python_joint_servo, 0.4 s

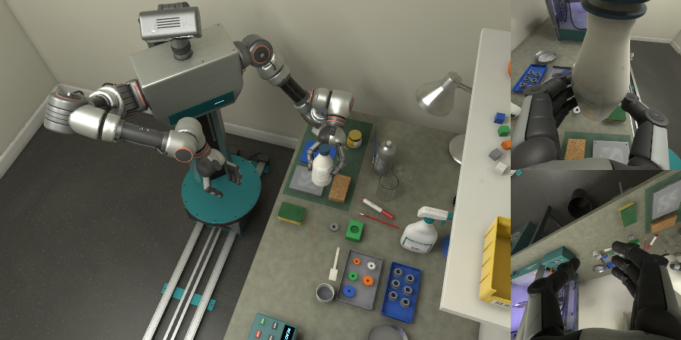R joints 141 23 -129 109 -65 45 137, 516 -50 321, 38 23 -89, -40 91 6, 48, tips 0 -34 145, 23 32 147, 0 32 147, -23 32 147. L joints 24 27 6 135 63 -89 85, 581 269 283, 66 -62 -43, -69 -73 0, 59, tips 0 42 145, 23 -32 146, 0 -35 147, -23 -33 147. Torso joints 636. Base. Camera 1265 -165 1551, -52 15 -84, 41 91 -9
right.servo_j([2.463, 0.410, -2.258, 1.900, -1.140, 0.793, 2.395])
right.gripper.move(0.048)
right.move_thumb(0.000, -0.034, 0.145)
right.move_index(0.023, 0.032, 0.147)
right.move_middle(0.000, 0.032, 0.147)
right.move_ring(-0.023, 0.032, 0.147)
left.servo_j([0.411, 0.477, 0.112, 2.348, 1.108, -1.547, 1.487])
left.gripper.move(0.059)
left.move_thumb(0.000, 0.042, 0.145)
left.move_index(0.023, -0.032, 0.146)
left.move_middle(0.000, -0.035, 0.147)
left.move_ring(-0.023, -0.033, 0.147)
torso.move(0.636)
base.move(0.000, 0.000, 0.000)

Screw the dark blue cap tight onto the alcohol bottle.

right.servo_j([2.463, 0.410, -2.258, 1.902, -1.140, 0.793, 2.396])
right.move_middle(0.000, 0.033, 0.147)
right.move_ring(-0.023, 0.033, 0.146)
left.servo_j([0.341, 0.526, 0.243, 2.385, 1.182, -1.565, 1.483])
left.gripper.move(0.044)
left.move_thumb(0.000, 0.018, 0.141)
left.move_index(0.023, -0.020, 0.144)
left.move_middle(0.000, -0.021, 0.144)
left.move_ring(-0.023, -0.020, 0.144)
